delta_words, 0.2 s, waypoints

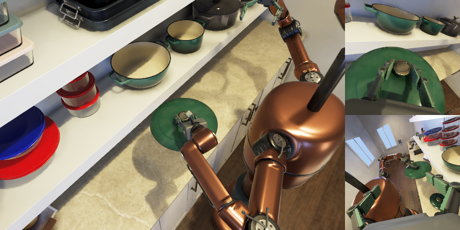R 374 599 1039, -46 39 -80, -84 12 54, 138. L 36 889 715, -27 49 83, 95 -1 31, 54. Camera 2357, -2 78 63, 100 2 0

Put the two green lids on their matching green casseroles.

R right 2 L right 10 up 70 away 30 tipaway 1 cw 3 tipleft 1 close 9
